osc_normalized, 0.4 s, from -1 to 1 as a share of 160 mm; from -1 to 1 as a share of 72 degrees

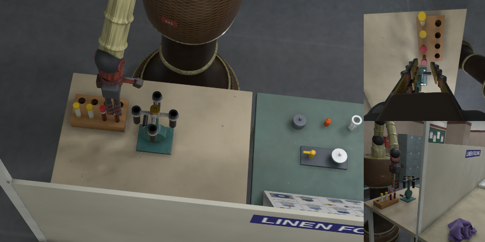R 579 0 160, 0 0 -100, -93 -36 0, 36. Camera 1308 532 1908, -40 -16 -90, -45 89 4

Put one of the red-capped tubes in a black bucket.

[0.007, -0.013, -0.171, -0.001, 0.001, 0.007, 0.45]
